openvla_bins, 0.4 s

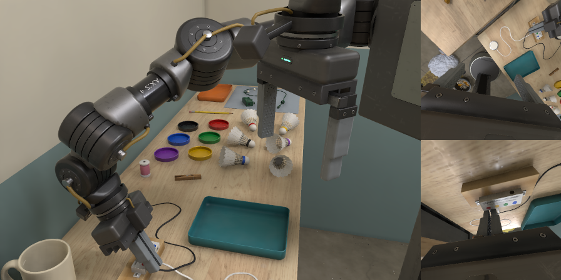R -102 220 643, 48 84 26, 24 -41 88, 4. L 102 7 435, 0 90 43, -45 -38 81, 110. Camera 519, 0 -90 -43

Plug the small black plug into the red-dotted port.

131 127 127 130 129 130 16 128 128 128 128 128 128 255
